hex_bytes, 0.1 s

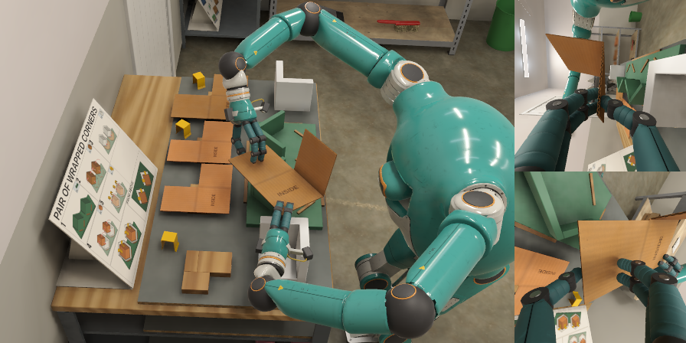R 20 1021 1059, 22 78 -59, 51 -61 -61, 47, tips 0 -33 145, 12 32 147, -12 32 146. L 103 1007 868, 21 0 98, 0 100 0, 0, tips 0 7 145, 12 -7 146, -12 -6 146. Base. Camera 1228, 3 71 70, 100 -4 0

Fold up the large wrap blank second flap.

7F38467CA8508008019F0800800800800800800800800800800800800800800800FFF800800800800800800800800800800800800
